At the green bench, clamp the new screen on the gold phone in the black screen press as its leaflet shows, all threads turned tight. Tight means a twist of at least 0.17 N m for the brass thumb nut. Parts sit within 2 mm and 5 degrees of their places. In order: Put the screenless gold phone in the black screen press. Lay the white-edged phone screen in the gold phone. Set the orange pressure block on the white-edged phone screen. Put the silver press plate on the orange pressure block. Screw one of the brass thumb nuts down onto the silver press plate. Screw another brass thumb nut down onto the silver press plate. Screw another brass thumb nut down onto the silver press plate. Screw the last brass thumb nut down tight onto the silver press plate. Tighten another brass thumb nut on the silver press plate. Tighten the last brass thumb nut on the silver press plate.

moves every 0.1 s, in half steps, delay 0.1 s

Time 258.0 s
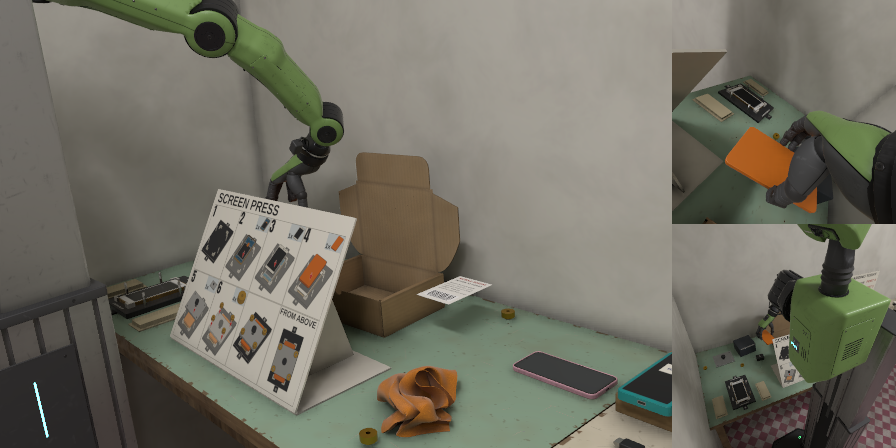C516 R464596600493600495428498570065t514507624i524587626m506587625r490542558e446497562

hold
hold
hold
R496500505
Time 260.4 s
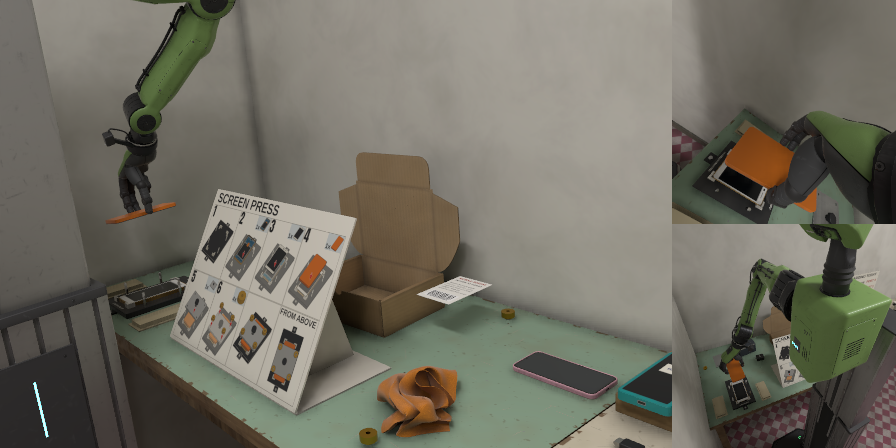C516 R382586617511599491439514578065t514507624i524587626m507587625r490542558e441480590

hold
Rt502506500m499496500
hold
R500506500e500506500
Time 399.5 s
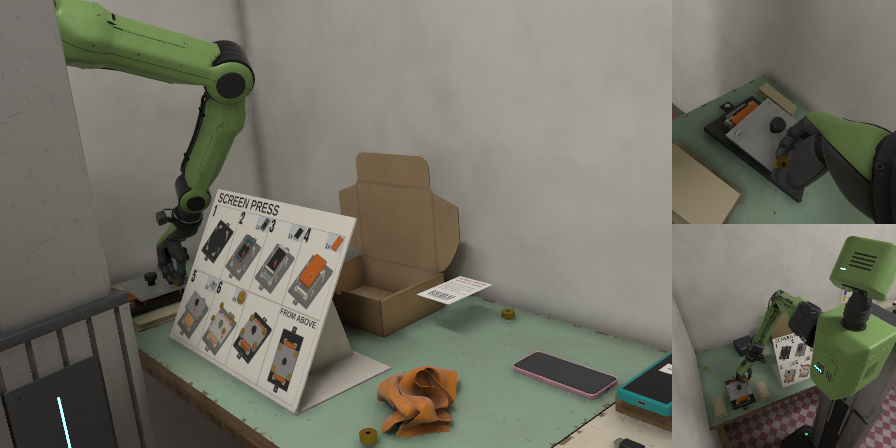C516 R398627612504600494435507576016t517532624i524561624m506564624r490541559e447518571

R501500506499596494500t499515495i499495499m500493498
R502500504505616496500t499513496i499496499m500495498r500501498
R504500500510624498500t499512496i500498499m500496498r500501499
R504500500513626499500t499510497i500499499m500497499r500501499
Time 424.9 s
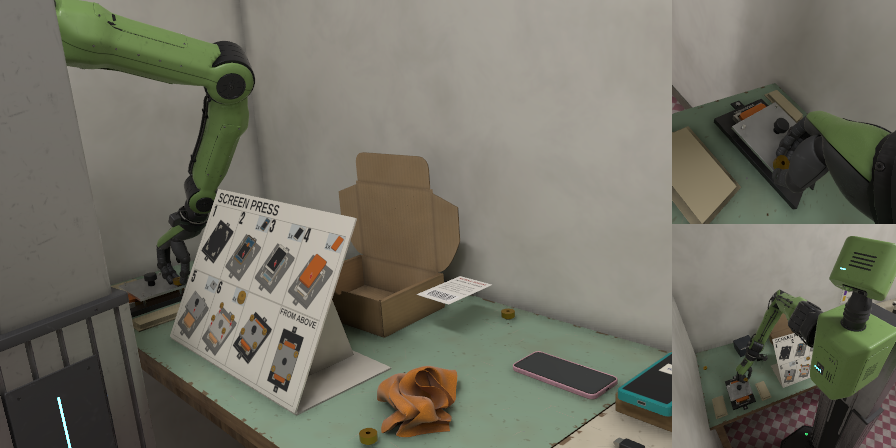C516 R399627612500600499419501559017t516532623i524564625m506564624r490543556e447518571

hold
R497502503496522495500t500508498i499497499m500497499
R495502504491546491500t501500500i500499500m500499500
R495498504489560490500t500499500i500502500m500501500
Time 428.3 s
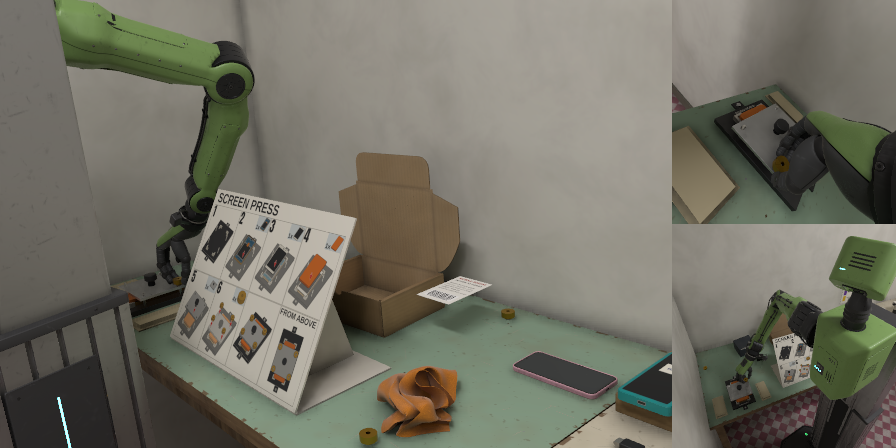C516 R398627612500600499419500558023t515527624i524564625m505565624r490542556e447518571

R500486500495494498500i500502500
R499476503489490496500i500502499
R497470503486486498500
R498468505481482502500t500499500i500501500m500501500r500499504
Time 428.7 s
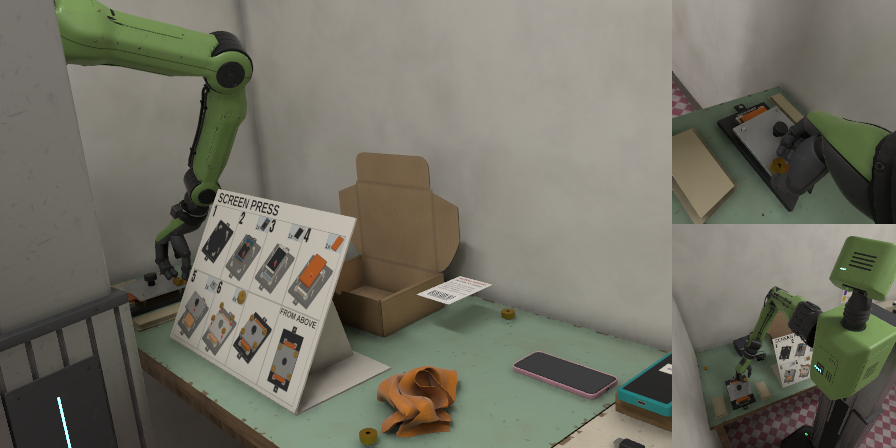C516 R398624612502600494416505554026t515525624i524566624m505566624r490542556e446514576

R502470504478480505500i500502501m501502501r500499505
R501478502485486505500i500502501r500499505
R500490500495494502500r500499506
Rm500501500
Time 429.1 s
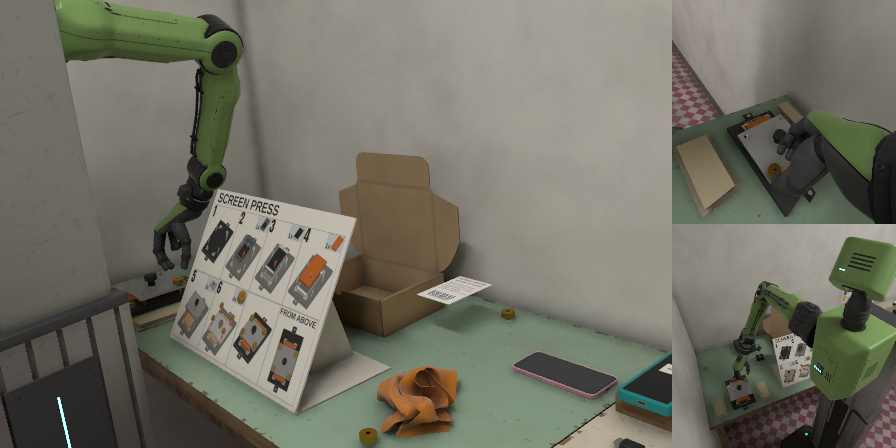C516 R398619613501599483410508543029t515525624i524568625m506568625r490541562e440505586

Ri500501500
R500500500r500500501
hold
hold
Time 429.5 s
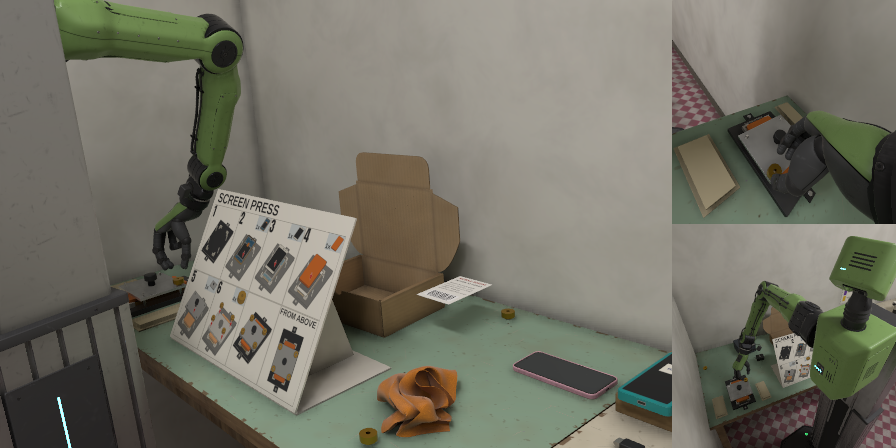C516 R398619612500599483410508543030t515524624i524569625m506569625r490540566e440505586

hold
R482496508503504501500t500498500i500502500m500502500
R462492519506510504500
R441486529509516505500
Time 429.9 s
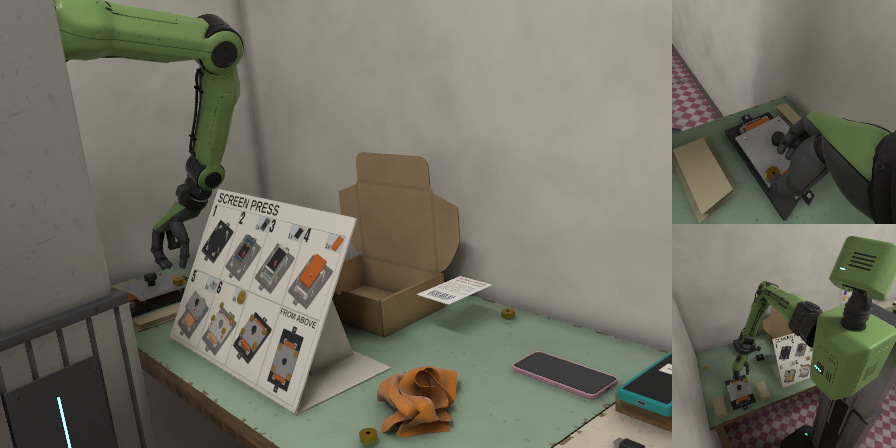C516 R396618614499599485411507545032t515524624i524570625m506570625r490540566e440505586

R428480535511520506500
R421474538512520508500
R422468537512522508500
R424464536513522510500
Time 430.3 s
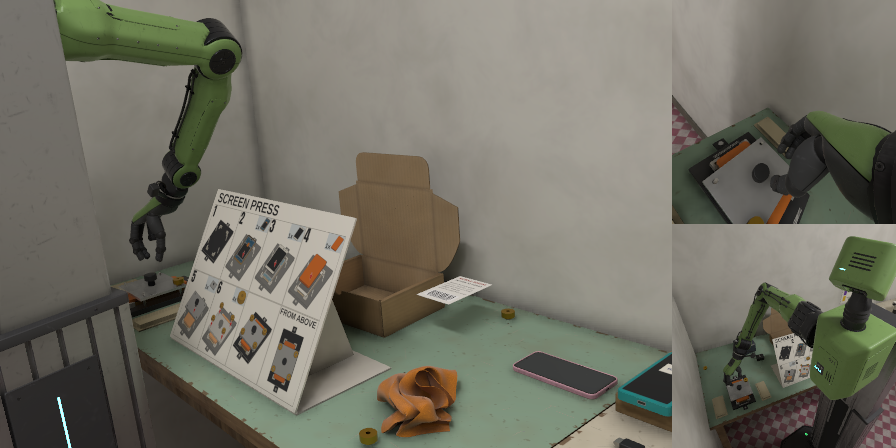C516 R381614621494599492418499557034t515523624i524571625m506571625r490540566e440507587

R425458534511522510500
R429454532512522512500
R432452530511522510500
R447458524509518509500
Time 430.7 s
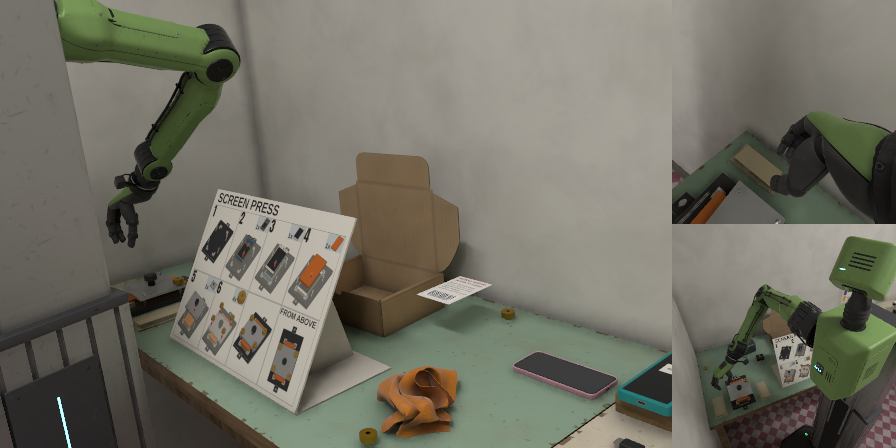C516 R366605629486599502428489569034t515523624i524571625m506571625r490540566e439510587

R464470516506512508500
R482484508504506505500
hold
hold
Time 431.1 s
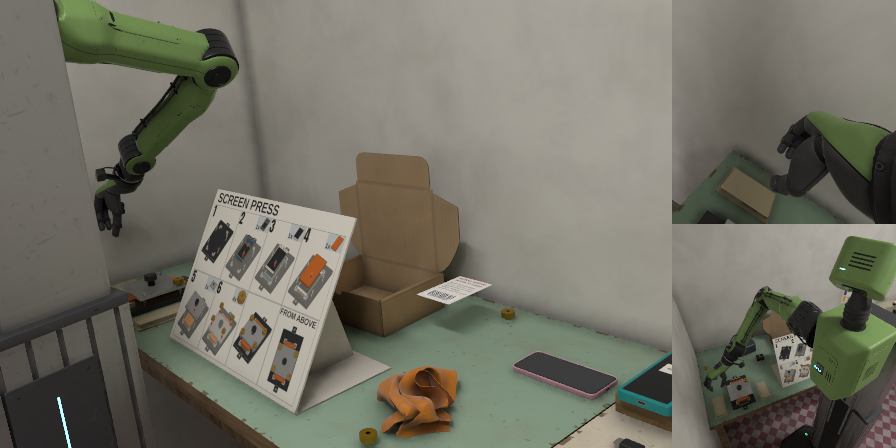C516 R359599632483598507434483574034t515523624i524571625m506571625r490540566e438512587

hold
hold
hold
B502500496
B506500485
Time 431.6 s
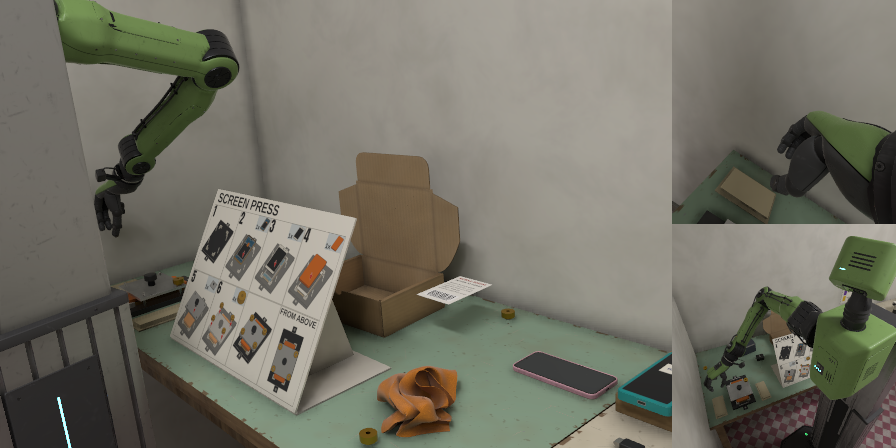C516 R360600632482598507434483574034t515523624i524571625m506571625r490540566e438512587

B512500469
B519499453
R501502502 B525499440
B528498433
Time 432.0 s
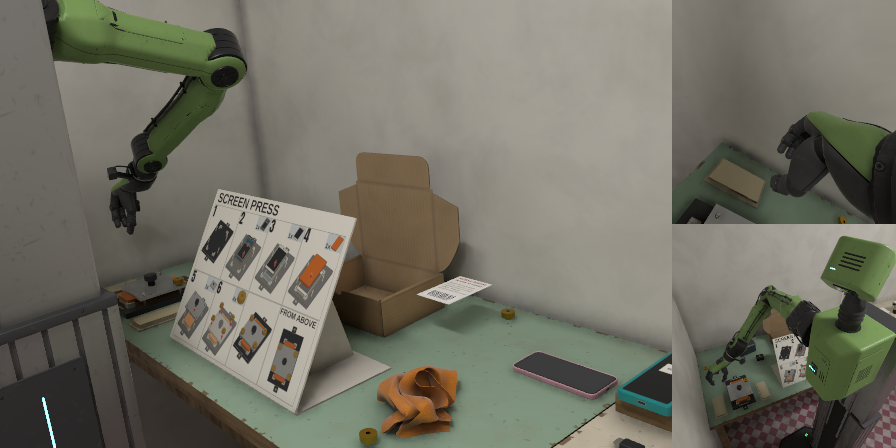C516 R370599635483598509442483580034t515523624i524571625m506571625r490540566e442512583

B530498429
R500500500500502500500 B530498427
B528498431
B524498439
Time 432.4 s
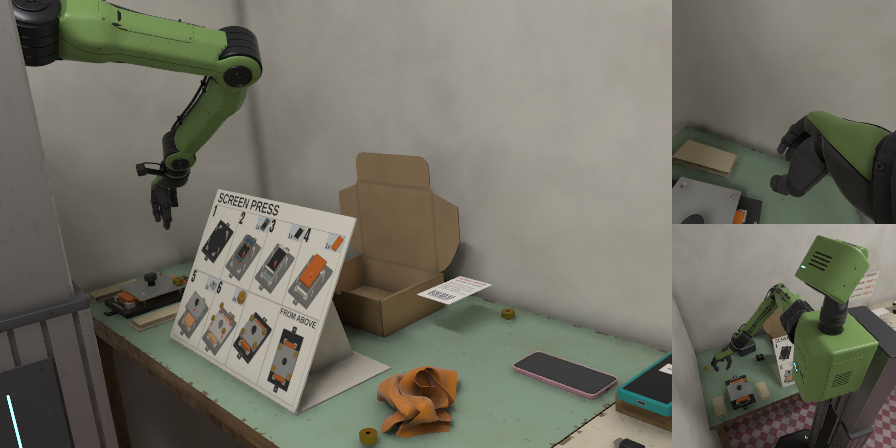C516 R392600639486598512460483590034t515523624i524571625m506571625r490540566e451512574

B520499452
B514499467
B507500483
R498498499500498500500
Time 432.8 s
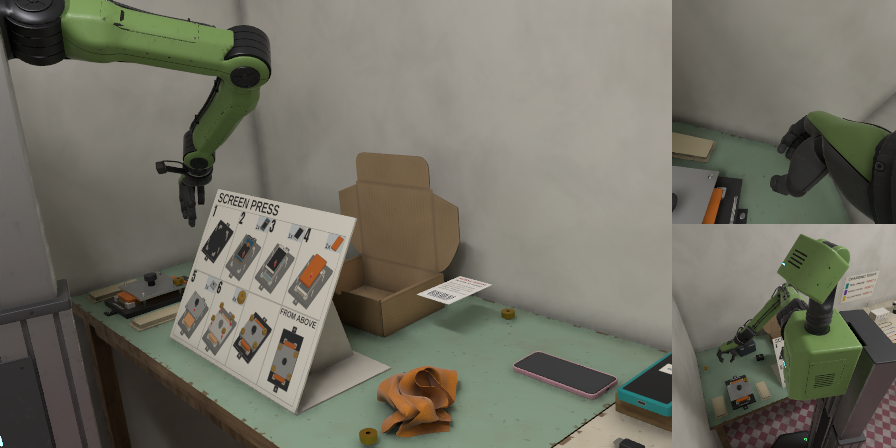C516 R405600640487598514472483595034t515523624i524571625m506571625r490540566e457513566

hold
R498498499
hold
hold
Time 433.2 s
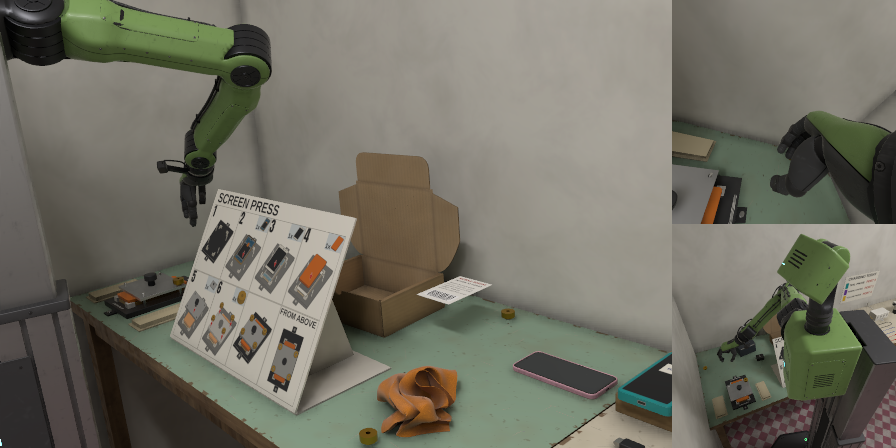C516 R405599639487598514472483594034t515523624i524571625m506571625r490540566e457512565

hold
hold
R500496500
R500488500e500490500
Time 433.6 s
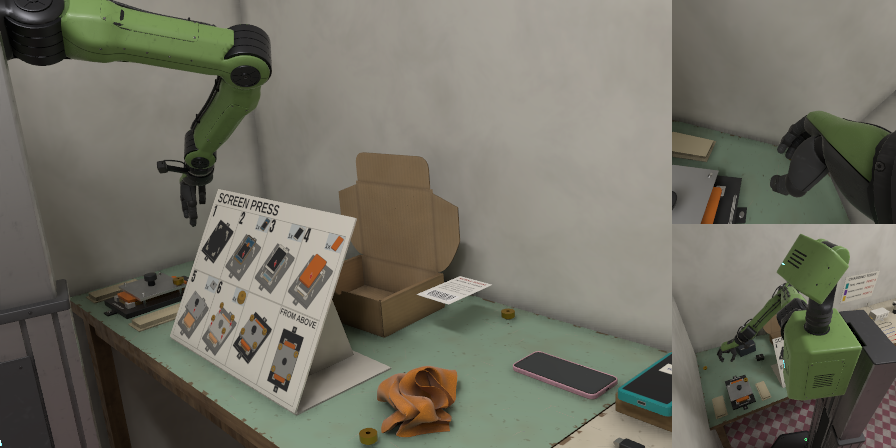C516 R405599639487598514472483594034t515523624i524571625m506571625r490540566e457512566

R500486500e500486497
Re500492497
hold
hold
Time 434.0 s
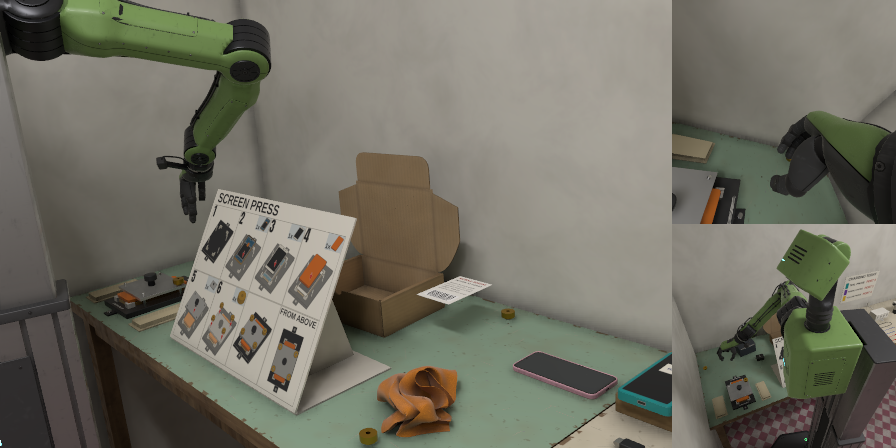C516 R405598639487598514472483594034t515523624i524571625m506571625r490540566e457510565

hold
R513498519505506497500
R530496539510512495500
R551494560515518492500
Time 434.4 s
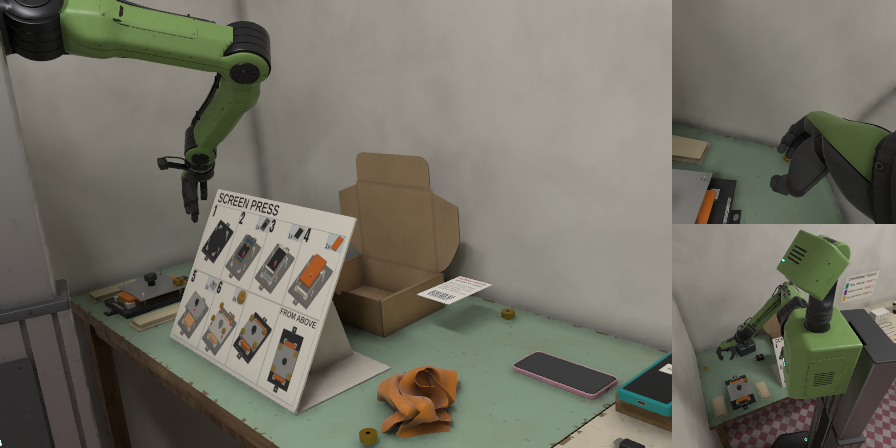C516 R407597642489598516474481595034t515523624i524571625m506571625r490540566e457511565

R566496573518524489500
R577498579519530490500
R579502576518534489500
R581508575515536489500
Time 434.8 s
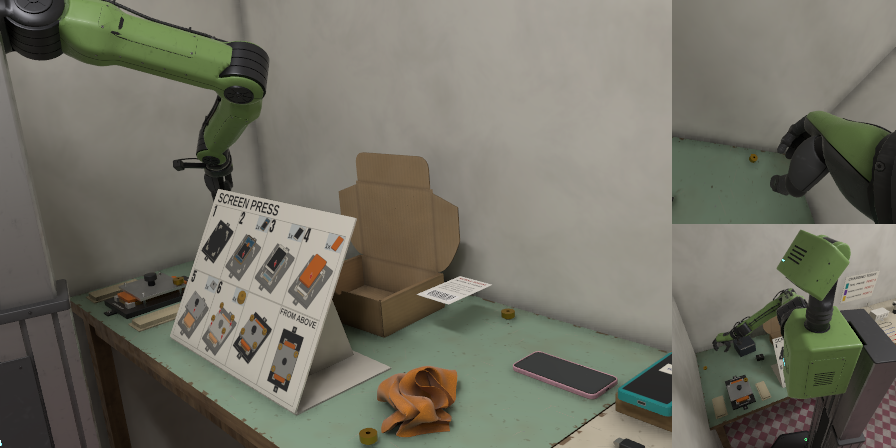C516 R421596657499596528490472595034t515523624i524571625m506571625r490540566e455519563

R582518573512540489500
R575538572505548494500
R556558572498552499500
R512576569489546504500
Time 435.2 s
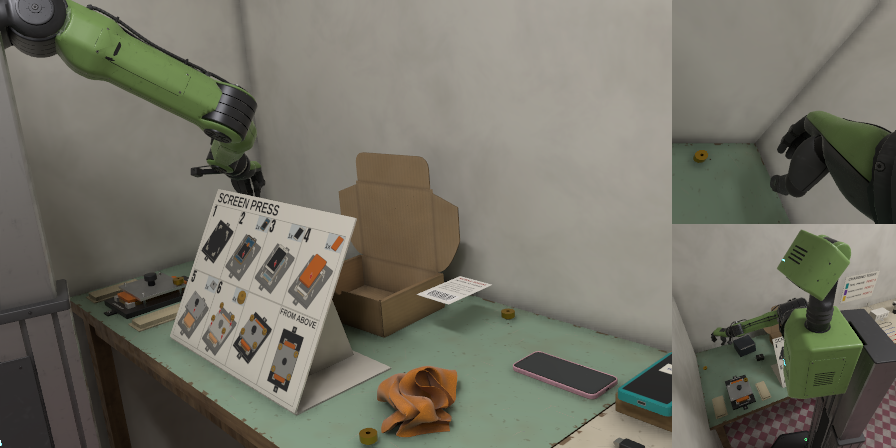C516 R440604672515594531521466592034t515523624i524571625m506571625r490540566e440542566

R471580562481536510500
R434572549477526512500
R416558539475516513500
R403544530478506513500
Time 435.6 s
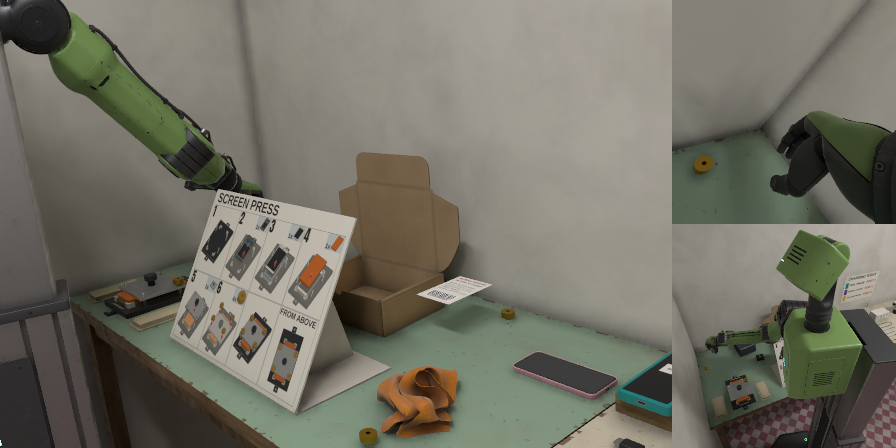C516 R428620682512598513541483590034t515523624i524571625m506571625r490540566e416554583

R403534524481502513500
R421522519485500511500
R446512511489500506500
R469504505
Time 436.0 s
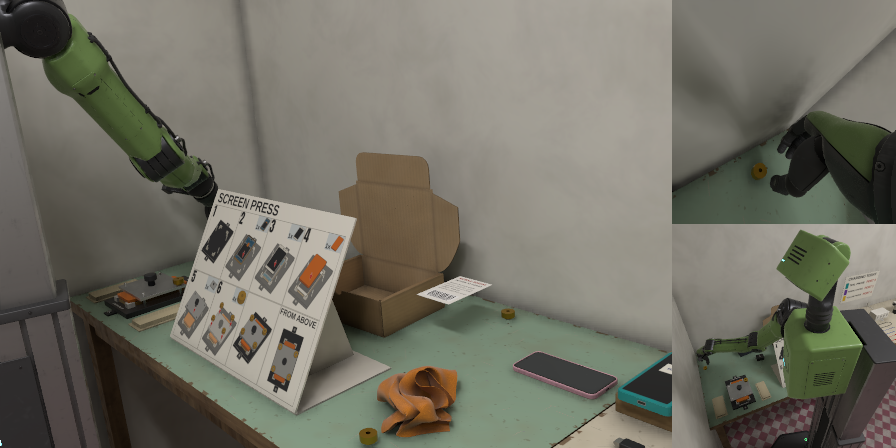C516 R413625686505600503543495590034t515523624i524571625m506571625r490540566e404554591

R486502501499498502500
hold
hold
hold
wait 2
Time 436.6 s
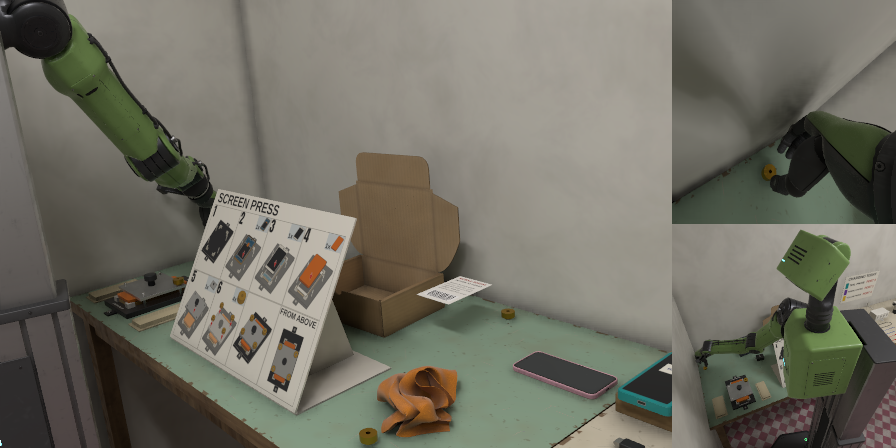C516 R410625686504600502542497591034t515523624i524571625m506571625r490540566e401554592

R497500500
hold
hold
hold
hold
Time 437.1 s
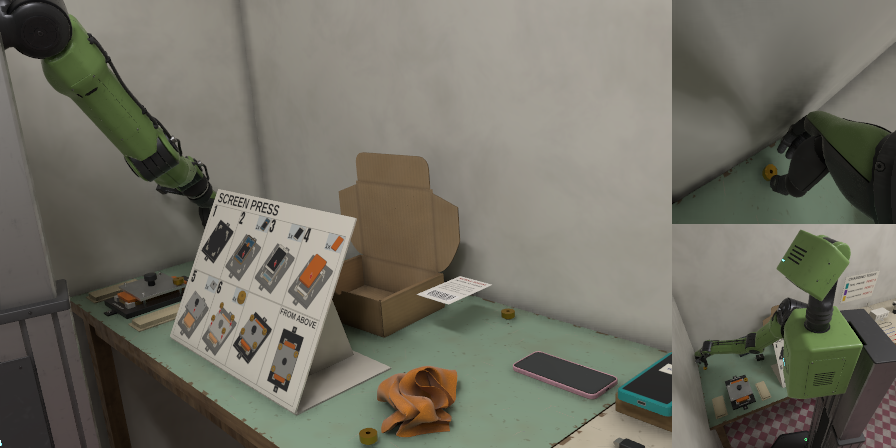C516 R410625686504600501542497591034t515523624i524571625m506571625r490540566e401554592

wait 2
R504518501499500502500
R507534504
R505540504499500504500
R503532503
